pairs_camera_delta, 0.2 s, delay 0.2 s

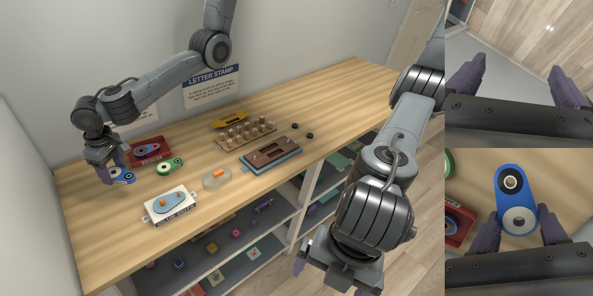R -321 74 754, 1 75 66, -29 63 -72, 55. L 187 240 455, 1 75 66, 86 33 -38, 94. Base. Camera 635, -1 -75 -66

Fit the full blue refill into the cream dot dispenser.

R: position x=+102 y=+24 z=-44 rotation rx=-0.2 ry=-21.6 rz=-19.3 grip=-6 | L: position x=+0 y=+0 z=+0 | base forward=+0 left=+0 turn_left=+0.0
